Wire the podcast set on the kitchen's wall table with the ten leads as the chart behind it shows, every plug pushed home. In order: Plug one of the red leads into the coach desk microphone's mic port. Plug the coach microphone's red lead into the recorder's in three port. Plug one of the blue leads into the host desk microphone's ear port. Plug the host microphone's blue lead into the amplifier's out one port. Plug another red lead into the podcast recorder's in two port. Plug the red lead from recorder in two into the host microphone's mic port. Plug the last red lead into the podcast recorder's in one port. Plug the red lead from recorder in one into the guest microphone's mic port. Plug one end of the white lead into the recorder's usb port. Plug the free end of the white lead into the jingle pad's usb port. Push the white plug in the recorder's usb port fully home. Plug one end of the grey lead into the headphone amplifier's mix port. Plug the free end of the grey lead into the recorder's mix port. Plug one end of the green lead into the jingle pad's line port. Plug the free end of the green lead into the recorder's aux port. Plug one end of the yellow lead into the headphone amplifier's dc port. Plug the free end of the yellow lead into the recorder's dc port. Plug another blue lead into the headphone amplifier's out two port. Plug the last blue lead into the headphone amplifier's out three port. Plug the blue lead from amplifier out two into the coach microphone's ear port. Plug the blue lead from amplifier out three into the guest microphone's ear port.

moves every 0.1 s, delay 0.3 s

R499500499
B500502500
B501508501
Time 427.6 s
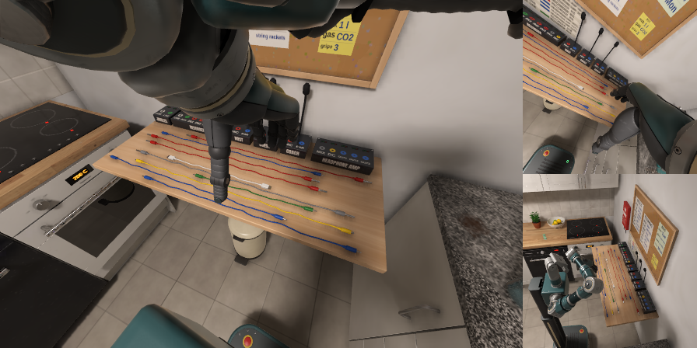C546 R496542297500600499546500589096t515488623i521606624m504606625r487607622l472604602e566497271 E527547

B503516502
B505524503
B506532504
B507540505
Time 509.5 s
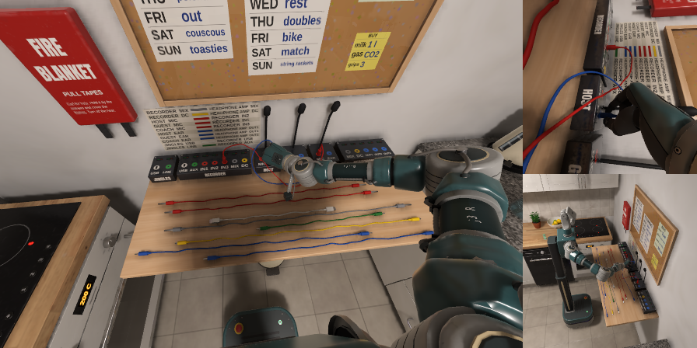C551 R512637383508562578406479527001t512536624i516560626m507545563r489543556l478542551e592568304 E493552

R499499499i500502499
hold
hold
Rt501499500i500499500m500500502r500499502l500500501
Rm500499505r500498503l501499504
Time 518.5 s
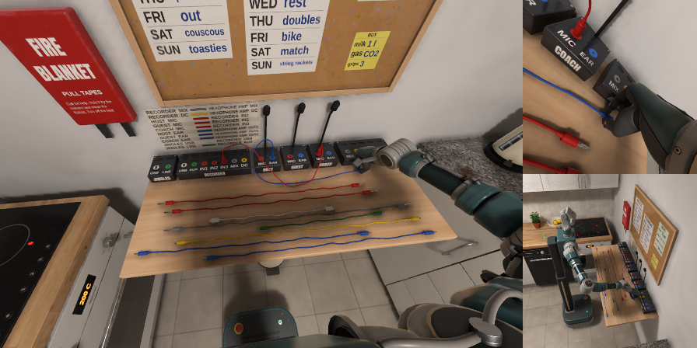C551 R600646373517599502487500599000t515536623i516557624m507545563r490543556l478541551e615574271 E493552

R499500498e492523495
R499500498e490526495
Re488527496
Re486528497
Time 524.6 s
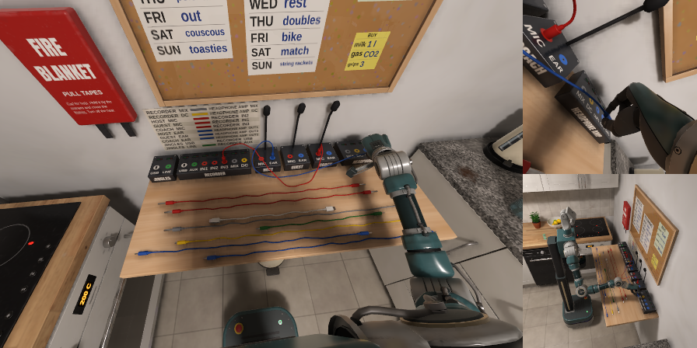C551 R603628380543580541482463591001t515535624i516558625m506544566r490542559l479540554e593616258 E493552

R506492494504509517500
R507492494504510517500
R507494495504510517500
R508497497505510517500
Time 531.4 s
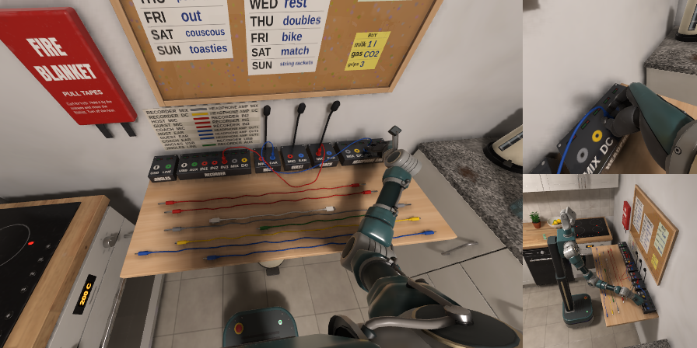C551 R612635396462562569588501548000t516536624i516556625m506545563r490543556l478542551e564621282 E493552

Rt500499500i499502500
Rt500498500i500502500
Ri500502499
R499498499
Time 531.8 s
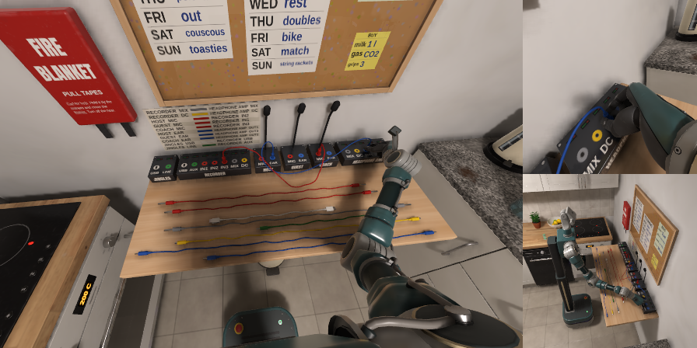C551 R612635396461562569588501548003t517534624i516559625m506545563r490543556l478542551e564621281 E493552

Rt500498500m500500502r500499502l500499501
Rt499499500i499501501m500497504r500497503l500500503
Rt499499500i499502501m500499507r500498506l500499503
R500498498m500500504r500499504l501498506
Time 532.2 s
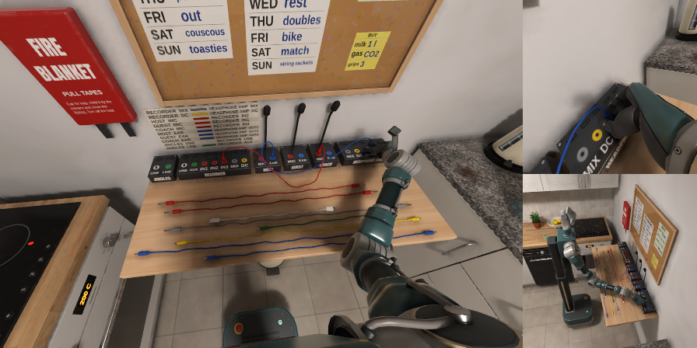C551 R611635396461562569588501548006t517532624i516561624m506545563r490543556l478542551e563621281 E493552

R501497496m500500503r500500503
R503495492m500500502r500500502l500500503
R505492487501500500500r500500502l500500502
R507487481m500500502r500500502
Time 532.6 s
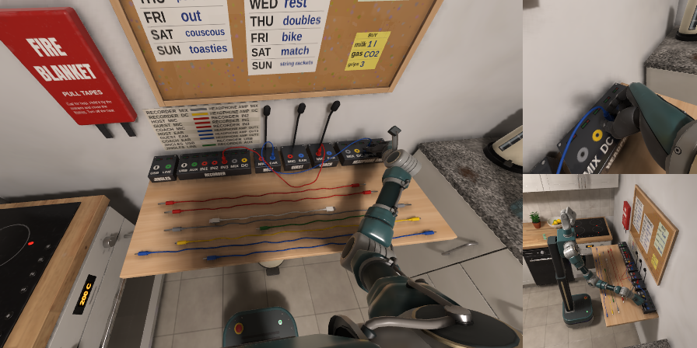C551 R612635396461562569588501548007t516531624i515563625m507543569r490540561l478541555e564621281 E493552

R504483475500499499500t499500500m500500502r500500502l501499502
R496479469500497498500m500500502r500500502
R484479465499494498500m500500502r500500502
R473480461499492498500m500500502
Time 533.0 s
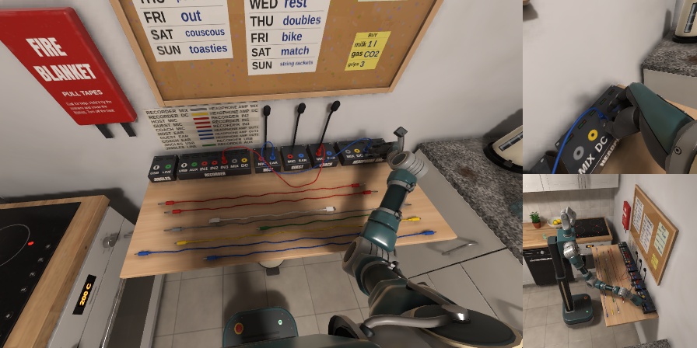C551 R614631390462561569588501548007t516531624i515563625m507543571r490540564l478540559e565623276 E493552

R466482462498491497500m500501502
R461484465498491496500
R455488472498490497500
R450493480498490497500
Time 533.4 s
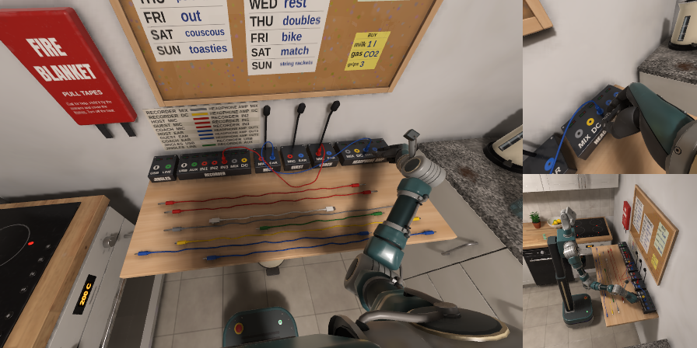C551 R608624378459563566584499554007t515531624i515563625m507543573r490540566l479539560e564627268 E493552

R446496487498490497500e497506479
R444498490498490497500e498505481
R443499491498490497500e502503482
R442499492499490497500e503502485
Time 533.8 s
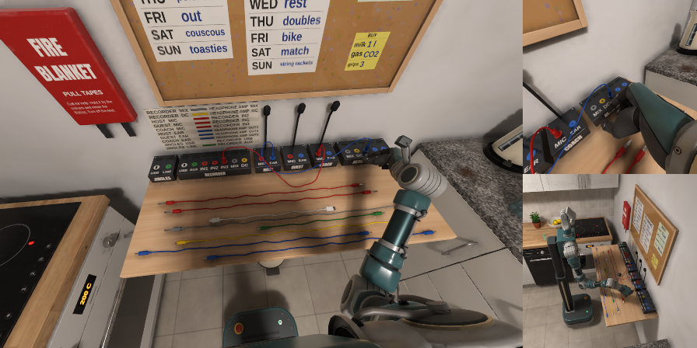C551 R589620366454568558576496565007t515531624i515563625m507543574r490540566l479539560e559632257 E493552

R442499492499490496500e499502490
R443498492498490496500e500501493
R442498492498491497500e503500496
R443499492498491497500e499500499
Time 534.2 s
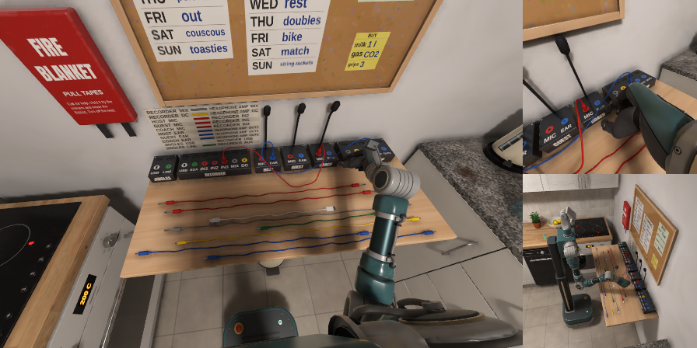C551 R565620362450571550566494575007t515531624i515563625m507543574r490540566l479539560e559634250 E493552

R443499492498490497500e499500503
R443498492499490497500e502499506
R443499491499491497500e497500509
R442499492498491497500e496499513
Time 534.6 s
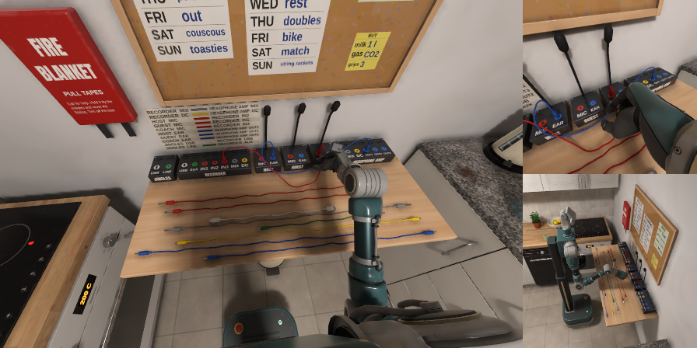C551 R542620358448575541556493583007t515531624i515563625m507543574r490540566l479539560e558634250 E493552

R442498492498490496500e497497517
R443498492498490496500e494497518
R443499491498491497500e495496522
R441499491499491497500e493495524
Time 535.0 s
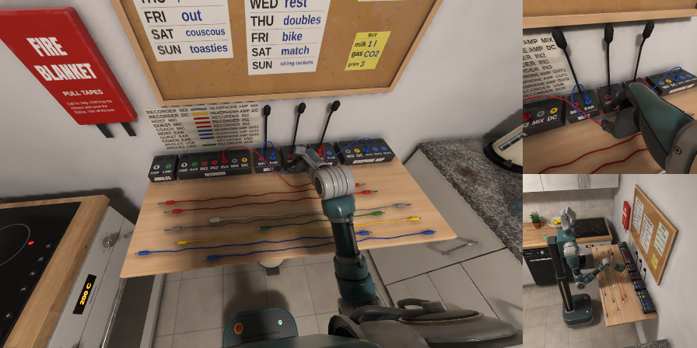C551 R519620355447579532544493589007t515531624i515563625m507543574r490540566l479539560e558633255 E493552

R442499492499490497500e494493528
R442498492498490497500e493490532
R442498492498491497500e491488535
R442498491498491497500e490485538
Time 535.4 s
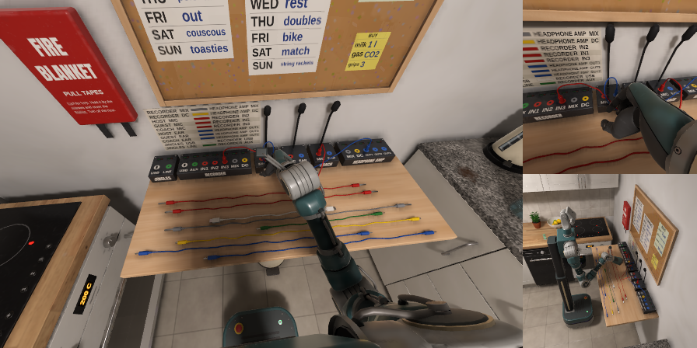C551 R496620351448582524532493595007t515531624i515563625m507543574r490540566l479539560e554632264 E493552

R441499491498490497500e490481542
R442498491498490497500e488477543
R443499491498491497500e476481533
R443500491498491497500e465487522
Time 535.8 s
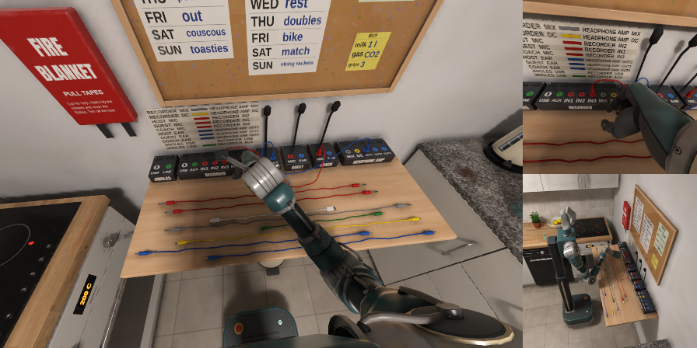C551 R473620348449585515519494598007t515531624i515563625m507543574r490540566l479539560e550625280 E493552

R443504489498491497500e460491513
R444509489499490496500
R447515488499490497500
R451520488499491497500e475486512
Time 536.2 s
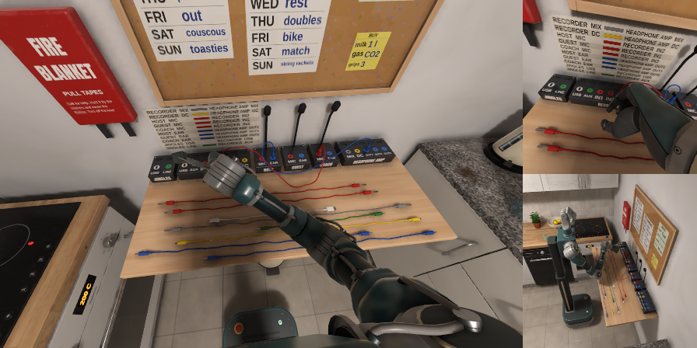C551 R453620344452587507508496600007t515531624i515563625m507543574r490540566l479539560e542620289 E493552

R459525490499493498500e486480519
R471527493499495498500e494480520
R483526495499497499500e498488512
R493519497e501496504
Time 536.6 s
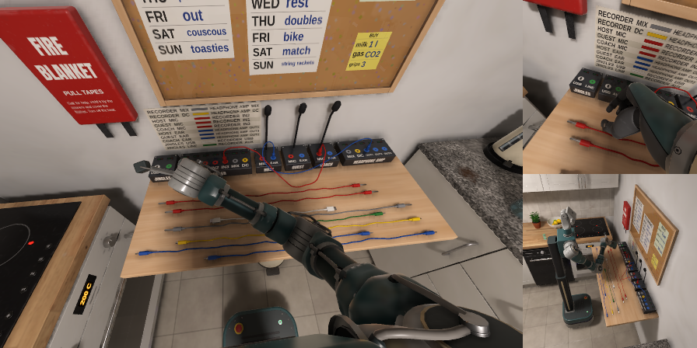C551 R430627339457590499493498600007t515531624i515563625m507543574r490540566l479539560e527614295 E493552

R499512499
hold
hold
hold
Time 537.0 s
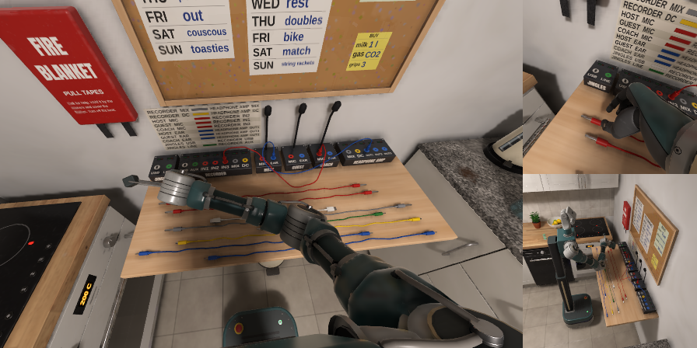C551 R423637338458591496489500599007t515531624i515563625m507543574r490540566l479539560e527611297 E493552

hold
hold
hold
R501500499
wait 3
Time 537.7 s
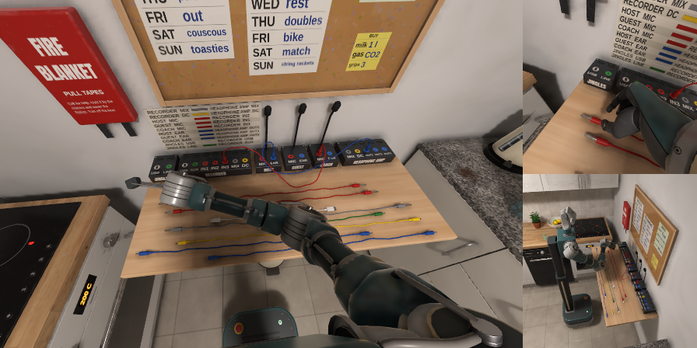C551 R424638338458591496489500599007t515531624i515563625m507543574r490540566l479539560e527611297 E493552

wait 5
R495505498e499496504
R490512497500499500500e497492508
R487517496e495490508
R488519496e494491507
R492517497e496494505
